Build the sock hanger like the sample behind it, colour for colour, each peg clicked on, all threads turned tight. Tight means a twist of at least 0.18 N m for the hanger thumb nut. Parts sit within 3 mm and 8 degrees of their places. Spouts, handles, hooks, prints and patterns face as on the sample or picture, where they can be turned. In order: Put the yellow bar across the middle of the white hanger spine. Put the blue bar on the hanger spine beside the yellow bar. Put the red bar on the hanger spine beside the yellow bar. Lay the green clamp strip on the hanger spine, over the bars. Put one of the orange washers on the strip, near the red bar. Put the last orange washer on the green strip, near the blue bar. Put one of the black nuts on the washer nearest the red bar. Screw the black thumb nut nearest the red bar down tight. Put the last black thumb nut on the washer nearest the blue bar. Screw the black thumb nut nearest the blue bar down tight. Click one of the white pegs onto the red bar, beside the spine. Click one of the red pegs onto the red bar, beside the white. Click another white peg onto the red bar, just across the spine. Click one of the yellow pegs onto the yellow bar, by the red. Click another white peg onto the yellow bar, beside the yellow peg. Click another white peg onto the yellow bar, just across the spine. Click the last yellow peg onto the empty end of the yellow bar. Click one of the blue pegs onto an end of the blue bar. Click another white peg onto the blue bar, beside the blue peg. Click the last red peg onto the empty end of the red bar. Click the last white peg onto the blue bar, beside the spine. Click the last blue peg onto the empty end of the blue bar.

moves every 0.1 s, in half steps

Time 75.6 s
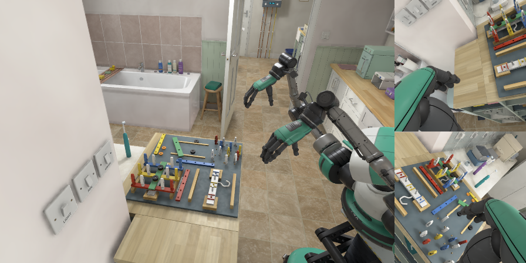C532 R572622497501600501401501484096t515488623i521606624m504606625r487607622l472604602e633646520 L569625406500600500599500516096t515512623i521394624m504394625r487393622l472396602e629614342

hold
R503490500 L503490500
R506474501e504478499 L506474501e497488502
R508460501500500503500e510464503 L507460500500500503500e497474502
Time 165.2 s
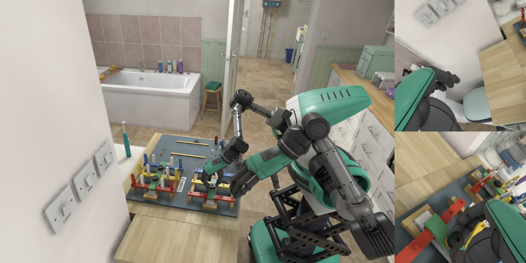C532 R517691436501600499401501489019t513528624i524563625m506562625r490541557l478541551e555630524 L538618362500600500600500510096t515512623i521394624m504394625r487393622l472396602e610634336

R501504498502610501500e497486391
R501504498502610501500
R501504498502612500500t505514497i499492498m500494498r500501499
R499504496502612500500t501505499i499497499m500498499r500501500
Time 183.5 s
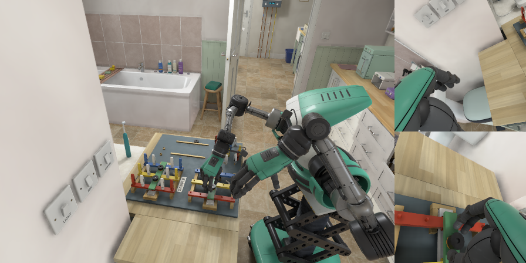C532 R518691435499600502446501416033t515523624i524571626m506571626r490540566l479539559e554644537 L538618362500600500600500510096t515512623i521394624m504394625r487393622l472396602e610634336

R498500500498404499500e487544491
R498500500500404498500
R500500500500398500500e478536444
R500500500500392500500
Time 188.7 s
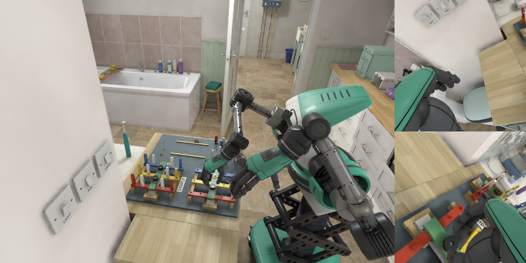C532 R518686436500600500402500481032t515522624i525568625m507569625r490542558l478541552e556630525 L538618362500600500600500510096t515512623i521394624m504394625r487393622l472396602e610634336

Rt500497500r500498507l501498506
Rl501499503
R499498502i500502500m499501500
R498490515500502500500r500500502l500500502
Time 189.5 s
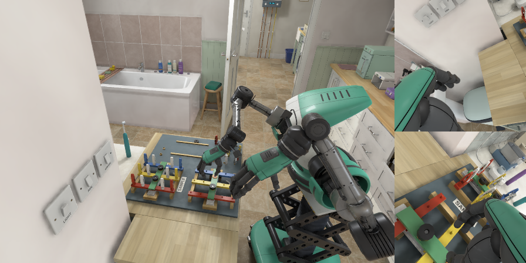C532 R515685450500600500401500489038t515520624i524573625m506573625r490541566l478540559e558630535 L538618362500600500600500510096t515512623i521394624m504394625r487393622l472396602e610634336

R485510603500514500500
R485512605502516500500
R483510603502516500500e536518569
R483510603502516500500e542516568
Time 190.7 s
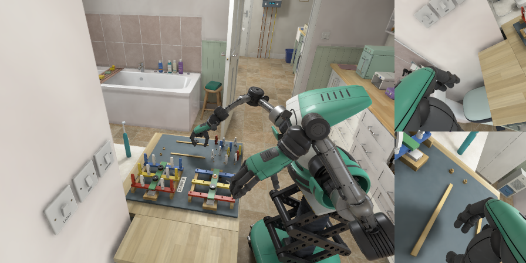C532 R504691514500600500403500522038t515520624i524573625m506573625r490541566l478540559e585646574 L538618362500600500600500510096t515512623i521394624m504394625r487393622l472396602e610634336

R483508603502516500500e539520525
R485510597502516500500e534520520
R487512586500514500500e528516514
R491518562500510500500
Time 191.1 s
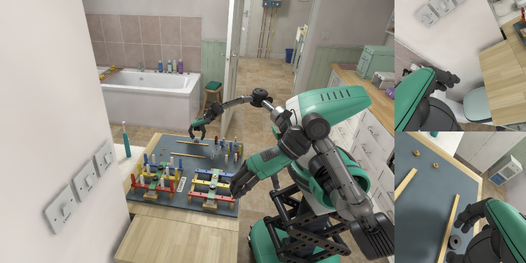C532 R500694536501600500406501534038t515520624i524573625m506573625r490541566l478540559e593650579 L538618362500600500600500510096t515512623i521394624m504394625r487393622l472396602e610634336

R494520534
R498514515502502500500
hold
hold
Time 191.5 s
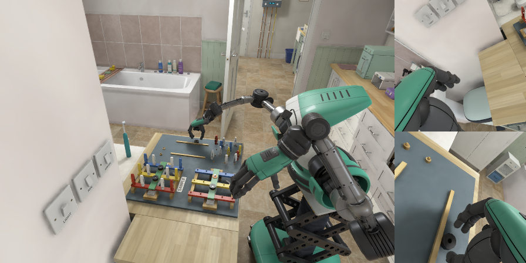C532 R500696540501600501407501536038t515520624i524573625m506573625r490541566l478540559e594651579 L538618362500600500600500510096t515512623i521394624m504394625r487393622l472396602e610634336

R501500498
R502502500
R500512498
R498524499t500502500i500498500m500498500
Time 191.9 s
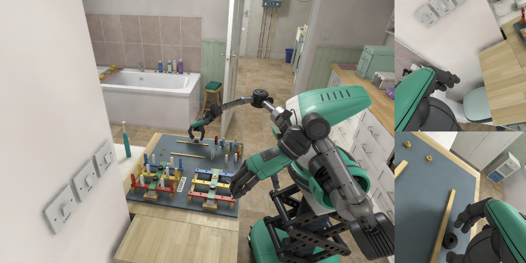C532 R500698539501600501407501535038t515520624i524573625m506573625r490541566l478540559e594651579 L538618362500600500600500510096t515512623i521394624m504394625r487393622l472396602e610634336

R498528499500500502500t500504500i500495500m500496500
R500526500t500504500
R502516500t500504500i500495500m500496500
Rt500503500i500495500m500496500
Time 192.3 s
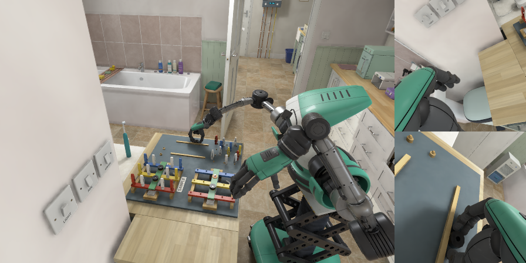C532 R500703539500600501406500535029t515524624i524568625m506568625r490541566l478540559e594653579 L538618362500600500600500510096t515512623i521394624m504394625r487393622l472396602e610634336

Rt500503500i500495500m500496500
Rt500504500i500495500m500496500
Rt500504500i500495500m500496500
Rt500505500i500495500m500496500
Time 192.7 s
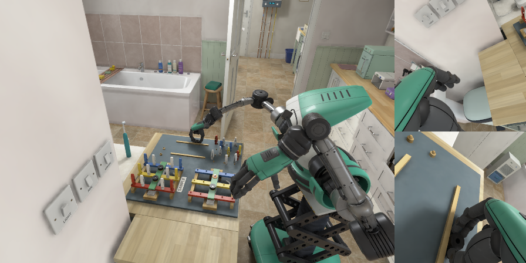C532 R500702539500600501406500535024t515525625i524563626m506564625r490541566l478540559e594653579 L538618362500600500600500510096t515512623i521394624m504394625r487393622l472396602e610634336

Rt500502500i500499500m501500500
Rt501509498i499497499m500498499r500500499l501500499
R500500502t501517495i498493497m500494497r500500497l501500498
R500482500t502522493i498491496m499491496l501500497
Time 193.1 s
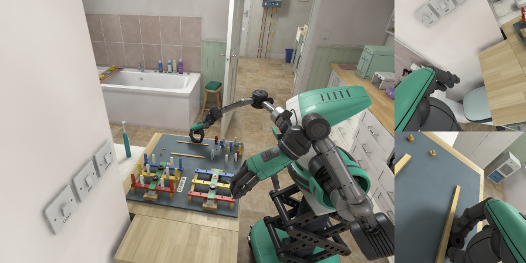C532 R500702539500600501406500535021t515527624i524562625m506564625r490541564l479540558e594653579 L538618362500600500600500510096t515512623i521394624m504394625r487393622l472396602e610634336

R502458493500494502500t502520494i499490497r500500497
R508444473500476502500t502520494m500490496r500500497l500500498
R513446455500458500500i498489497r500500497l500500498
R515460445500446500500r500500497l500500498
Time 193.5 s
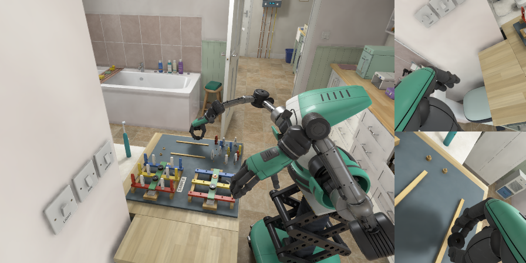C532 R502691532499600501401499514020t515528624i524562626m506563625r490540561l479540555e595652580 L538618362500600500600500510096t515512623i521394624m504394625r487393622l472396602e610634336

R514476441500442500500
R514488441500442498500r500500497l500501498
R515492438498442500500
R515494438498442500500e492492494
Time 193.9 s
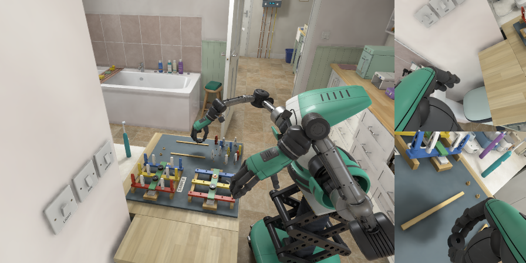C532 R505689519499600500404500472020t515528624i524562626m506563625r490540558l479541553e595651580 L538618362500600500600500510096t515512623i521394624m504394625r487393622l472396602e610634336

R516494440500440500500t503520494r499501498l500501498e490488492
R516494440500440500500e481486490
R514498441500442500500
R514494441498442500500r500502499
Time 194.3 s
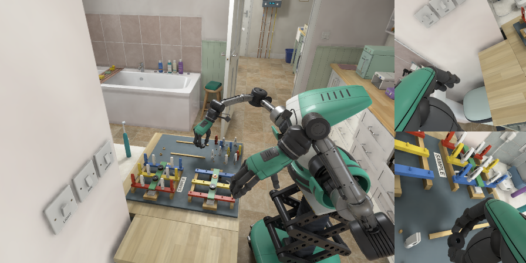C532 R508688508499600501422500438020t515528624i524562626m506563625r490541556l478542551e591649577 L538618362500600500600500510096t515512623i521394624m504394625r487393622l472396602e610633336

R516496442500442498500
R516494440500442500500
R515496438500442500500
R516496440500440500500e453488469
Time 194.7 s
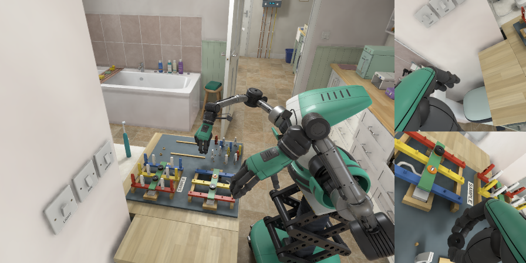C532 R512687493500600500460500408020t515528624i524562626m506563625r490543556l478542551e583647573 L538618362500600500600500510096t515512623i521394624m504394625r487393622l472396602e610634336

R514494441500440500500e452486465
R514494441500442500500e450490459
R516496440500442500500e452494456
R516494440498442500500e448496449
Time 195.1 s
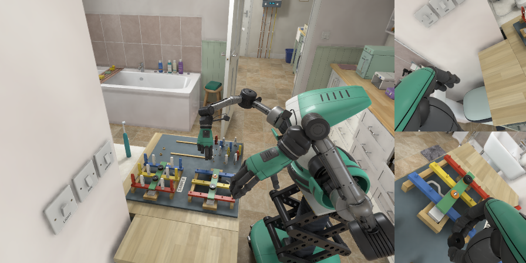C532 R514686482500600501498501400020t515528624i524562626m506563625r490543556l478542551e572645564 L538618362500600500600500510096t515512623i521394624m504394625r487393622l472396602e610634336

R516494440500442500500e448494443
R516498440500442500500
R513494439500442500500
R516496440500442500500
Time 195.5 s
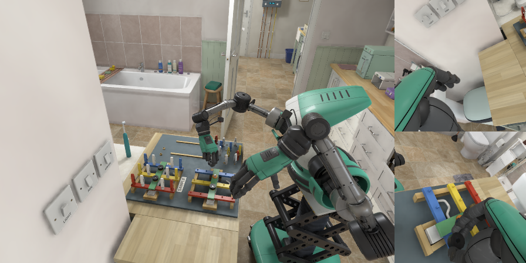C532 R518685468500600500545500411020t515528624i524562626m506563625r490543556l478542551e561644551 L538618362500600500600500510096t515512623i521394624m504394625r487393622l472396602e610634336

R516496440500442500500e458500422
R514498443500444500500e466496422
R513502447500450500500
R511510462500462500500
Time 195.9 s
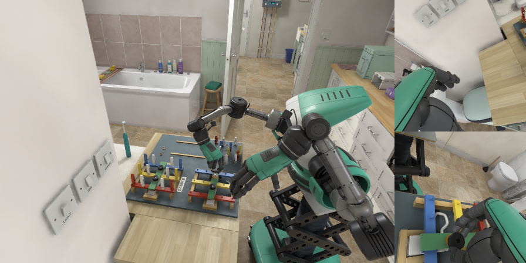C532 R521685456500600500576500435020t515528624i524562626m506563625r490543556l478542551e553644534 L538618362500600500600500510096t515512623i521394624m504394625r487393622l472396602e610634336

R506514476500476500500
R503512489
R501504498500498500500
hold
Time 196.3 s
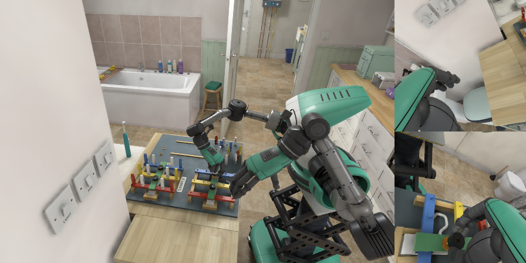C532 R522687454500600500581500441020t515528624i524562626m506563625r490543556l478542551e551646529 L538618362500600500600500510096t515512623i521394624m504394625r487393622l472396602e610634336

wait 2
R500500502
R503502503502500501500
R503504503
R502504501
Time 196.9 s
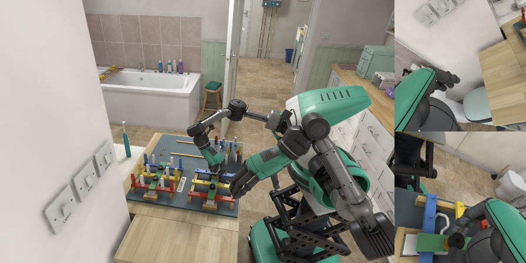C532 R522688454500600501581501441020t515528624i524562626m506563625r490543556l478542551e551646530 L538618362500600500600500510096t515512623i521394624m504394625r487393622l472396602e610634336

R500506500
R500508500
R500510500
R500508500
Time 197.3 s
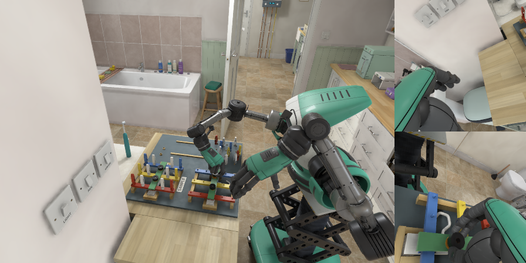C532 R522690454500600501581501441020t515528624i524562626m506563625r490543556l478542551e551647530 L538618362500600500600500510096t515512623i521394624m504394625r487393622l472396602e610634336

R500504500
R500502500
hold
hold
R498502500500542500500e514492540
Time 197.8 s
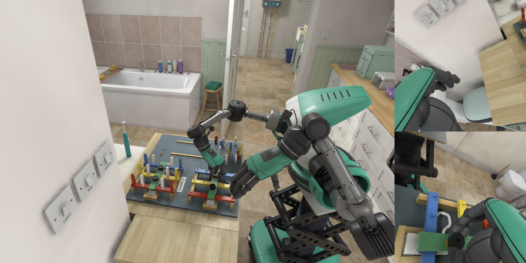C532 R522690454500600501579501438020t515527624i524561626m506563624r490543556l478542551e551647530 L538618362500600500600500510096t515512623i521394624m504394625r487393622l472396602e610634336

R498502499500584500500
R498502500498602500500m499492497e538480585
R496504501498604500500
R496506501500604502500e545460565
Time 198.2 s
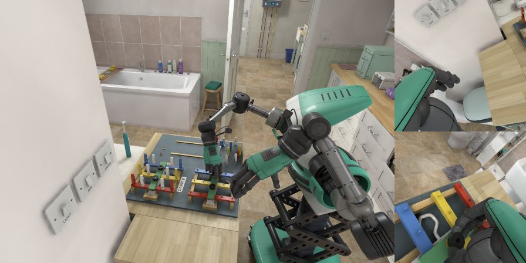C532 R522690454500600501517501401020t515528624i524562626m506563624r490543556l478542551e558643545 L538618362500600500600500510096t515512623i521394624m504394625r487393622l472396602e610633336

R498506500500604502500
R498506500498598500500
R498506500498590500500e540422504
R500506500498588500500
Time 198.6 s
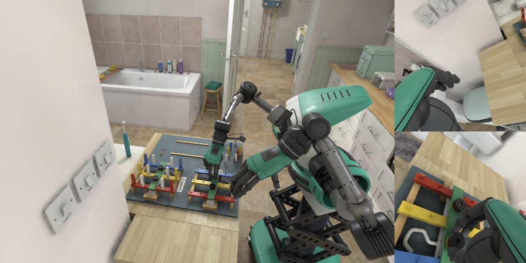C532 R522690454500600501450501414019t515528624i524562626m506563624r490543556l478542551e567630551 L538618362500600500600500510096t515512623i521394624m504394625r487393622l472396602e610634336

R500506500500588500500e525426469
R500506502500588500500e500470469
R499506502500594500500e485484458
R499506502500602500500
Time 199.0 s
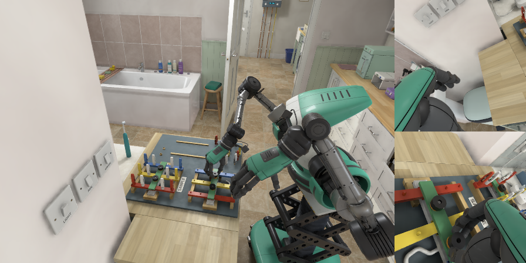C532 R521691454501600500407501464019t514528624i524561625m506563624r490543556l478542551e569621545 L538618362500600500600500510096t515512623i521394624m504394625r487393622l472396602e610634336

R500506502502606500500
R500506502502606500500e485466401
R500506502502604500500
R500506502502604500500t502513497i499493498m500494499
